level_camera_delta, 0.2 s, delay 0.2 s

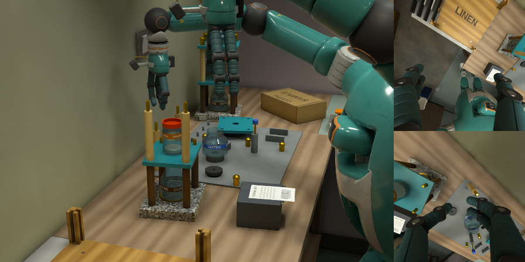R -111 458 1498, 0 100 0, -38 0 92, 27, tips 0 -22 145, 12 21 147, -12 22 147. L 35 235 919, 0 100 0, -16 0 99, 126, tips 0 75 145, 12 -74 147, -12 -74 147. Base. Camera 703, 0 34 94, 100 1 0

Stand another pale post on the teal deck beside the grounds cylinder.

R484546547500500500501t500499500i500500500m500501500 L500500500 B500500500
